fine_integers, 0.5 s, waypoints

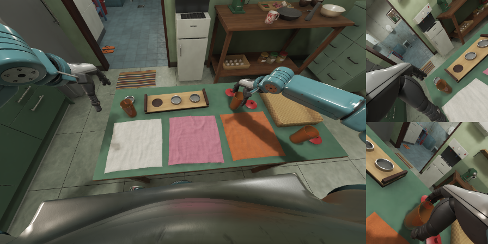R 540 -339 864, 0 0 -100, 100 7 1, 77, tips 16 0 124, 21 92 125, 4 93 126. L 451 235 1040, 0 0 -100, -100 0 0, 96, tips 15 12 123, 21 -106 124, 4 -106 125. Base. Camera 135 -7 1347, 51 -5 -86, -10 -100 0
53957,-33925,86394,21406,22992,109,7727,1558,21,12437,2143,9237,12543,407,9259,12561,45075,23451,104017,22216,-22210,-3,9600,1524,1200,12310,2117,-10567,12423,411,-10621,12529,0,0,0

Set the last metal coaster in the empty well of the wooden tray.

53959,-33930,86197,21407,22986,111,7754,1565,31,12440,2139,9258,12541,412,9280,12562,45432,23514,103864,22167,-22258,-3,9172,1524,400,12410,2117,-9767,12523,411,-9771,12529,-3,-19,1
